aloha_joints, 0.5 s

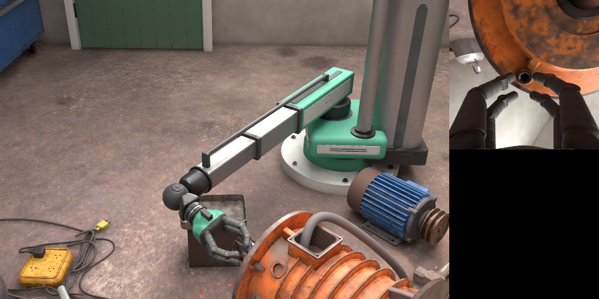R joints -56 214 214 80 -82 -164, 376 913 299, -73 66 -18, -68 -69 25, 27, tips 19 -21 146, 18 22 146, -18 17 144, -18 -19 145. Torso joints 13. Camera 349 1907 1184, 6 -86 -51, -100 -6 -1
[-0.978, 0.214, 0.214, 1.389, -1.438, -2.859, 0.21, 0.019, -0.021, 0.146, 0.018, 0.022, 0.146, -0.018, 0.017, 0.144, -0.018, -0.019, 0.145, 0.013]

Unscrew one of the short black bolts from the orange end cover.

[-0.977, 0.217, 0.217, 1.343, -1.416, -1.915, 0.22, 0.019, -0.022, 0.147, 0.018, 0.022, 0.146, -0.018, 0.022, 0.147, -0.018, -0.021, 0.146, 0.013]
